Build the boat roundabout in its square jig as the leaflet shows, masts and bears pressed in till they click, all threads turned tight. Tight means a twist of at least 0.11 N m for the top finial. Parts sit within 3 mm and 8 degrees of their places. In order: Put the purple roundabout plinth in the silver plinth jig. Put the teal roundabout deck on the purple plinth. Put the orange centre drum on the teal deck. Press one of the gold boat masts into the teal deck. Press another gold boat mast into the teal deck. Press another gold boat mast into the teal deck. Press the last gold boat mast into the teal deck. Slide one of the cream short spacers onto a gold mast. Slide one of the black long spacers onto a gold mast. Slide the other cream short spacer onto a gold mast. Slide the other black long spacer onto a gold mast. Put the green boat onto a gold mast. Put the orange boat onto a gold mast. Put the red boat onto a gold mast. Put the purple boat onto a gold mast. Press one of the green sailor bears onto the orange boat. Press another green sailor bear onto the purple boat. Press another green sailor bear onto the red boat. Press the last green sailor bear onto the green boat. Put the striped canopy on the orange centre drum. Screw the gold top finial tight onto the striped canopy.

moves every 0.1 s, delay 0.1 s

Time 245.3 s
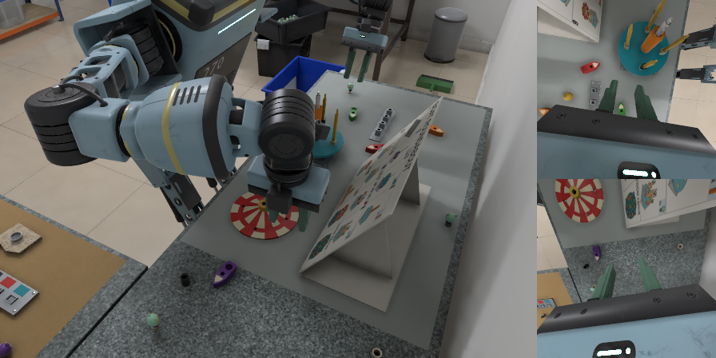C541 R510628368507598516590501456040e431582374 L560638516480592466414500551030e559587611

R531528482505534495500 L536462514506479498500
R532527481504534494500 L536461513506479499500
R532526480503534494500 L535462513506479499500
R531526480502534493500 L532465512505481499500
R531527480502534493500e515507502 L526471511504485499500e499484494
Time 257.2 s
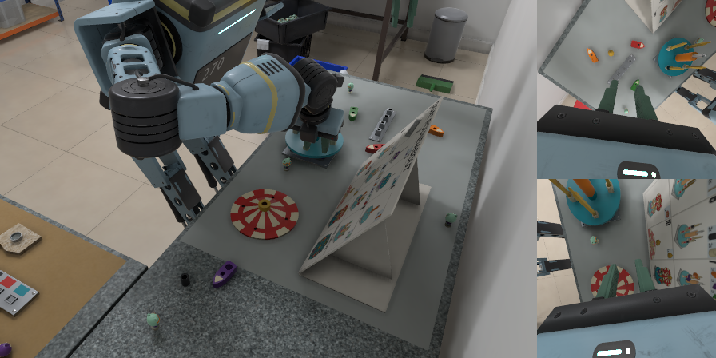C541 R527641438516593533590499457030e456582379 L588606527500597474400500498030e558574609

R481489449497512502500
R481488449497512503500
R480490450497512503500 L500501500500500500500
R480489450497512503500
R481489451497511503500
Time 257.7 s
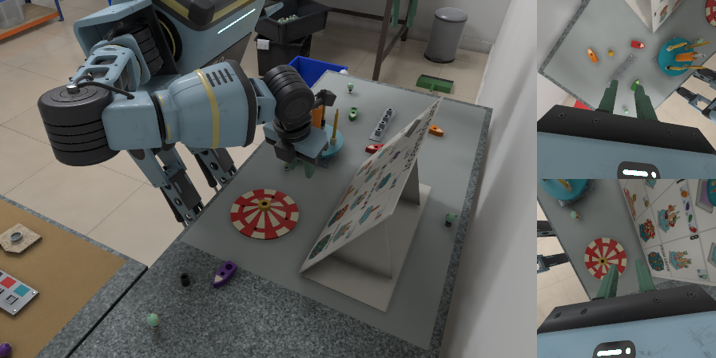C541 R516635410519595524578500438030e434582374 L588606527501597474400500498030e558574609

R483490455497510502500e475501500
R486492463498508502500e481500500
R490494474e488500500
R494497486499502501500e494501502
Re497500501
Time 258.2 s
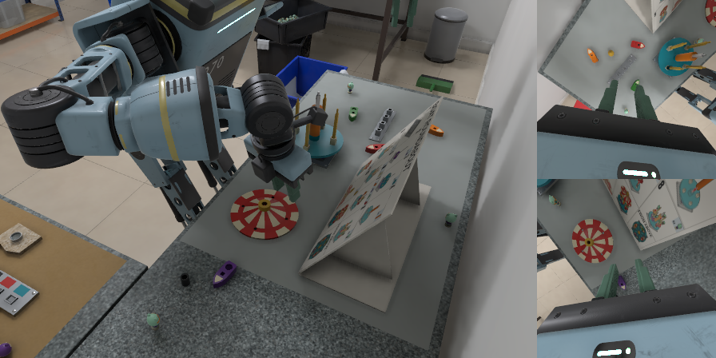C541 R509631391519596519569501428030e422583374 L588606527501597474400500498030e558574609

R499500499
hold
hold
B499500497
B498499488
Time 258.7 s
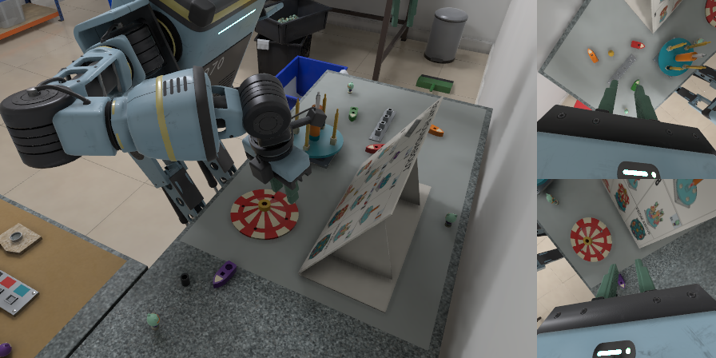C541 R508631390519597518568500427030e421583374 L588606527501597474400500498030e558574609

B496499475
B494498462
B493498450
B491498440
B490498432
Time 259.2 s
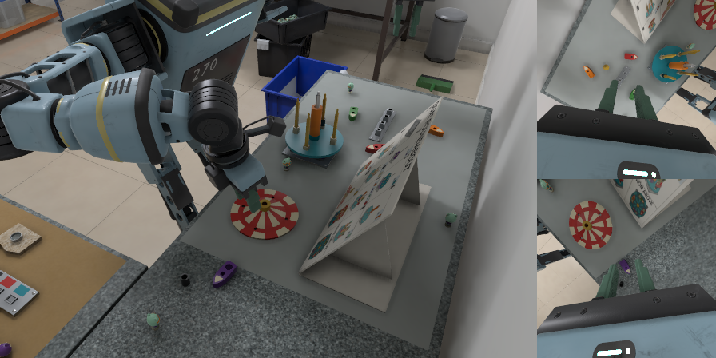C541 R488631384521597515558500419030e403583379 L585606509497597474401500511030e565574597

B489497427
B489497425
B488497424
B488498426
B489498430
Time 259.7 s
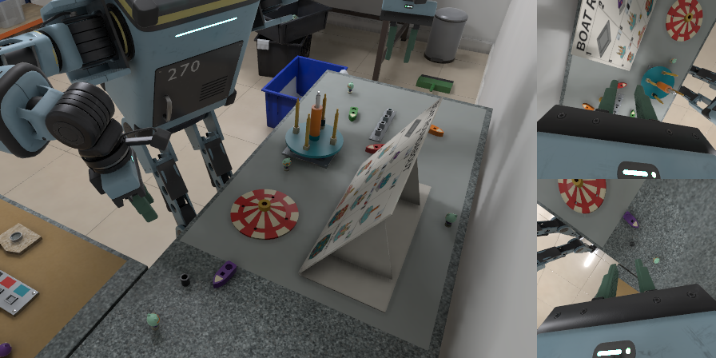C541 R443631379524597509534500406030e361583397 L571606473490597476407500538030e576574564

B491498437
B492498446
B494498457
B496498469
B497499482
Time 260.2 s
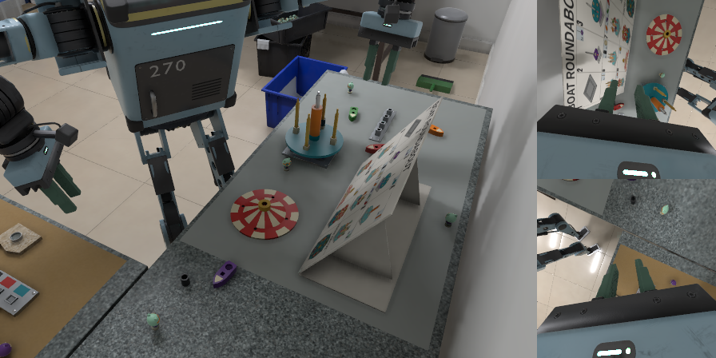C541 R410631384526596504514500401030e332583421 L555606450486597479417500556030e578574536

hold
hold
hold
hold
hold
